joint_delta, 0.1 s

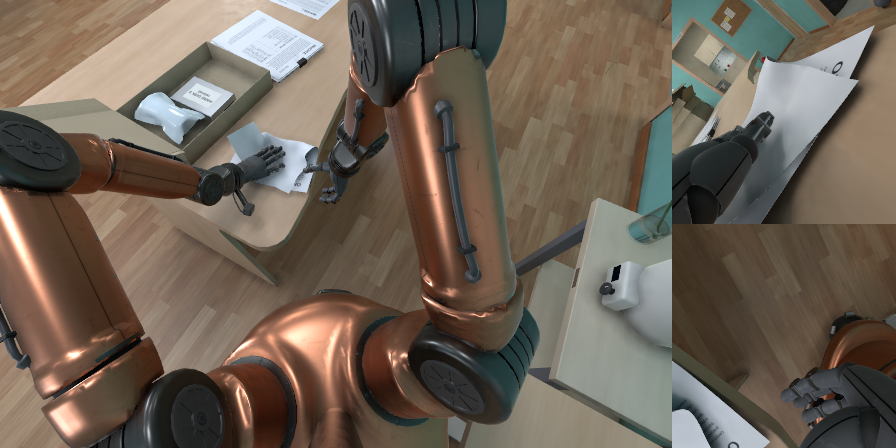R joints -30 46 -36 122 -110 -24 -117, 453 -79 791, 46 71 -54, -35 -42 -84, 66, tips 13 6 104, 17 81 104, 3 88 103, -9 82 100. L joints 11 60 8 105 -47 -21 -13, 534 40 720, 17 -16 -97, -67 71 -23, 25, tips 47 -87 62, 22 -120 81, 5 -130 84, -16 -122 82. Torso joints 32. Camera 40 -16 1400, 43 -12 -90, -26 -97 0

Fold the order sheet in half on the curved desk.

R644485529499556338491491t500499500i501493502m500487503r498493502 L496503496494506512503497t500500500i500501501m496506507r500501501 T501
